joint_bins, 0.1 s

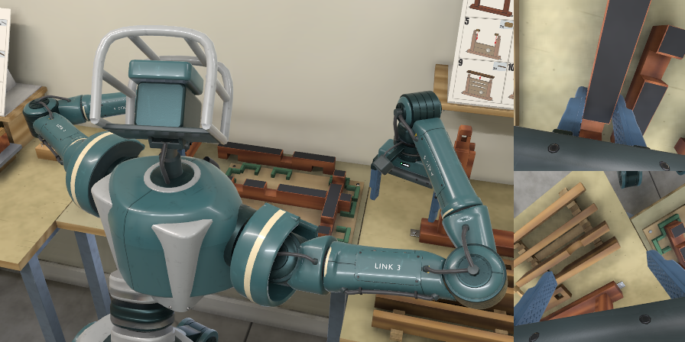R joints 134 75 -97 119 -61 115 -131, 310 -333 234, 0 0 -100, 0 100 0, 110. L joints 83 79 -78 128 -88 95 -110, 341 317 50, 0 0 -100, -36 93 0, 30. Torso joints 256. Base. Camera -558 -625 948, 65 48 -58, 58 -81 -2

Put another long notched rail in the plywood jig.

128 128 128 128 128 128 128 255 133 123 132 125 133 135 136 38 128 128 128 128
